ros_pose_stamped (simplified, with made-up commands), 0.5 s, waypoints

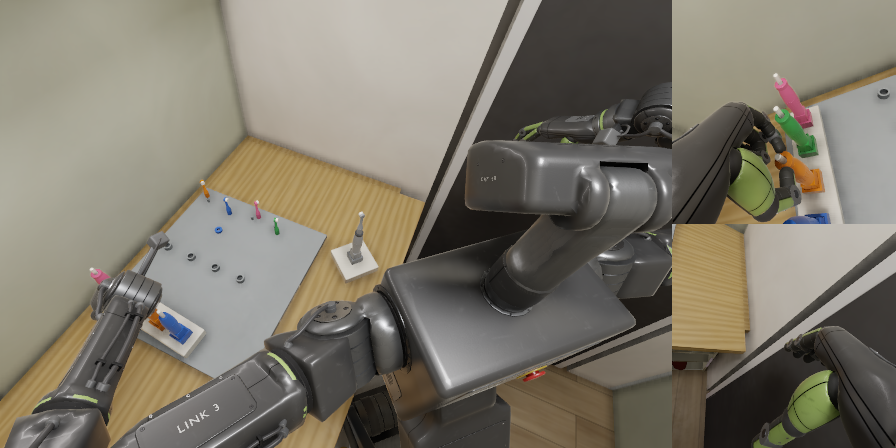R 284 -318 350, 1 0 -100, 96 29 0, 96, tips 15 -12 123, 21 106 124, 4 106 125, -13 107 122, -28 104 102. L 301 555 166, 16 -9 -98, -50 -86 0, 8, tips 17 -29 106, 19 -60 108, 6 -45 66, -10 -42 58, -21 -41 53. Base. Camera -83 285 848, 54 -22 -81, -31 -95 5
right_pose: {position: {x: 0.2838, y: -0.3176, z: 0.3505}, orientation: {x: 0.596, y: 0.803, z: 0.000, w: 0.003}}
right_gripper: {position: 0.0960}
right_thumb: {thumb_x: 0.0150, thumb_y: -0.0120, thumb_z: 0.1231}
right_index: {index_x: 0.0211, index_y: 0.1057, index_z: 0.1242}
right_middle: {middle_x: 0.0040, middle_y: 0.1063, middle_z: 0.1253}
right_ring: {ring_x: -0.0125, ring_y: 0.1067, ring_z: 0.1216}
right_little: {little_x: -0.0281, little_y: 0.1044, little_z: 0.1022}
left_pose: {position: {x: 0.3010, y: 0.5550, z: 0.1655}, orientation: {x: 0.962, y: -0.259, z: 0.087, w: 0.024}}
left_gripper: {position: 0.0083}
left_thumb: {thumb_x: 0.0172, thumb_y: -0.0292, thumb_z: 0.1061}
left_index: {index_x: 0.0186, index_y: -0.0603, index_z: 0.1078}
left_middle: {middle_x: 0.0064, middle_y: -0.0446, middle_z: 0.0665}
left_ring: {ring_x: -0.0100, ring_y: -0.0418, ring_z: 0.0584}
left_little: {little_x: -0.0213, little_y: -0.0406, little_z: 0.0530}
base: {forward: 0.0000, left: 0.0000, turn_left: 0.000}

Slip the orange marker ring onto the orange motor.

right_pose: {position: {x: 0.2837, y: -0.3177, z: 0.3505}, orientation: {x: 0.596, y: 0.803, z: 0.000, w: 0.003}}
left_pose: {position: {x: 0.3004, y: 0.5554, z: 0.1609}, orientation: {x: 0.962, y: -0.259, z: 0.088, w: 0.024}}
left_gripper: {position: 0.0060}
left_thumb: {thumb_x: 0.0170, thumb_y: -0.0299, thumb_z: 0.1055}
left_index: {index_x: 0.0182, index_y: -0.0572, index_z: 0.1061}
left_middle: {middle_x: 0.0064, middle_y: -0.0446, middle_z: 0.0666}
left_ring: {ring_x: -0.0101, ring_y: -0.0419, ring_z: 0.0583}
left_little: {little_x: -0.0208, little_y: -0.0406, little_z: 0.0532}
